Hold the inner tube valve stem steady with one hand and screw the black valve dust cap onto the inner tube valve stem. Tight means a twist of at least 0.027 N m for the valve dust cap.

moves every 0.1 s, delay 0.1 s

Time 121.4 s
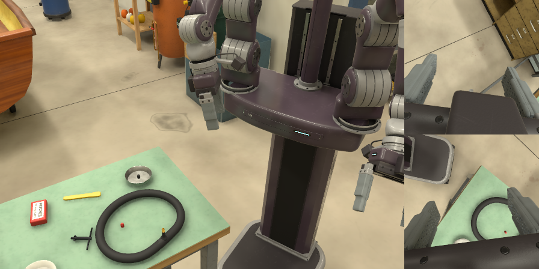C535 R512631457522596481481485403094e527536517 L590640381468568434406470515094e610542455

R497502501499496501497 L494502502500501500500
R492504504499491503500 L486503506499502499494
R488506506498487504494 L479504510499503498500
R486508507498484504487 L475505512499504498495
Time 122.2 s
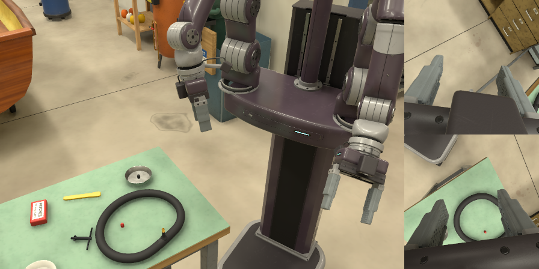C535 R502637461519597484523480405069e523537514 L573645388465568435406474523077e604544455

R476518511497470508500 L455515519498507497500
R475520512497470507491 L455517520498507498493
R475521511498470507500 L455518520498507498500
R476523511498470507490 L455519519498507498494
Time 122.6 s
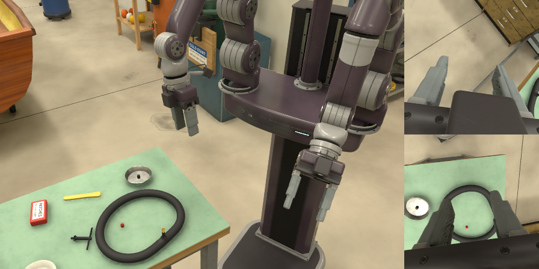C535 R491646466516598488565480426051e516540509 L554653396463567436408480533064e593548452

R476524511498470507500 L455520519498507498500
R475524512499470507491 L456521520497507498493
R475525512499470507500 L456522520497508498500
R476526511499470507494 L456523520498508498496
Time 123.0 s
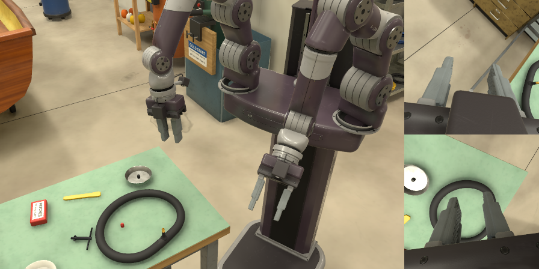C535 R480657470512599491592486464032e507544504 L534662404460566437410486542051e576556451

R476527511500470506500 L456525520498507498500
R476528511500470506500 L456526519498507498500
R476530511500470506500 L456527519498507498500
R477530511500470506500 L457527519498507498500
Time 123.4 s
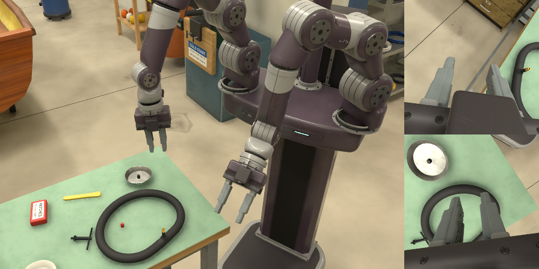C535 R469670475508600494599493509026e496551500 L515673412457566439414491551047e560567454

R478530511501471505500 L459526518498507498500
R479528510501473504500 L462525517498506499500
R481526508501476504500 L466524515498506499500
R484523507501479504500 L470522514498505499500
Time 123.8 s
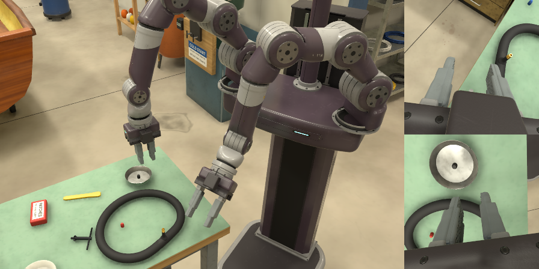C535 R459683479504600498587498550026e484561497 L497685420454565440419496558047e547580459

R487520506501482503500 L475519512498504499500
R489517505501485503500 L478515510499504499500
R491514504501488502500 L483512507499504500500
R494510504500491502500 L487509505499503500500
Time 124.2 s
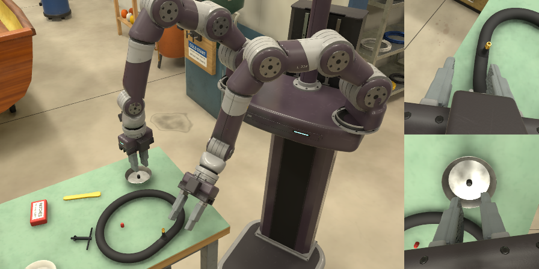C535 R453692482501600500571499571026e478570496 L486694425452565441422500563047e540591463

R497505502500495502500 L493505503
hold
hold
R502499501500500500500
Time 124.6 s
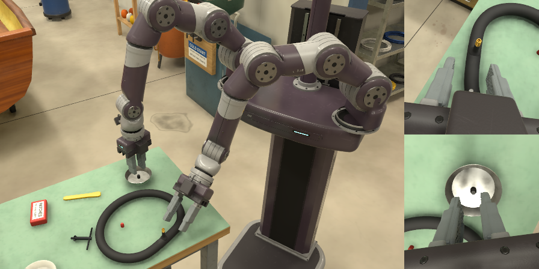C535 R452694483500600500566500575026e476572496 L483696426451564441423500564047e539594464

hold
R501499500
hold
hold
R502498500 L502499500
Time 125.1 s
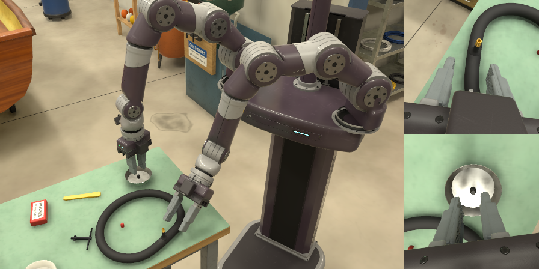C535 R452694483500600500566500575026e476572496 L483696426451564441424500564047e539594464

R503497500 L503498500
hold
hold
hold
R500503501
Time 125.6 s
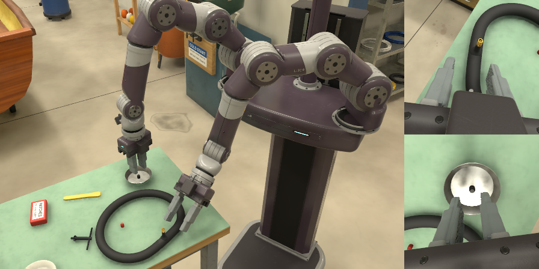C535 R452694483500600500566500575026e476572496 L484696426451564441424500564047e539594464

R500507502
R500510503
R500512503
R500512502
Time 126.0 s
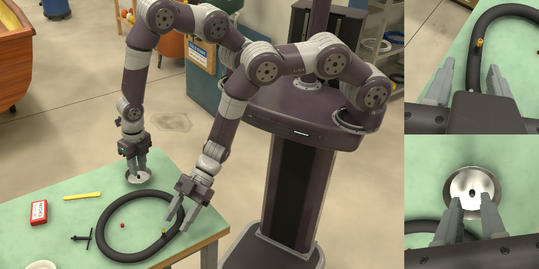C535 R452697483500600500566500575026e474574496 L484696426451564441424500564047e539594464

R501511501
R501508500
R502506500
R501503500
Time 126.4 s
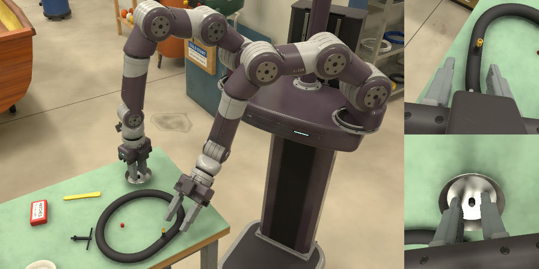C535 R452702484500600500566500575026e472579495 L484696426451564441424500564047e539594464

hold
R501499501
R502499501500500500474
hold
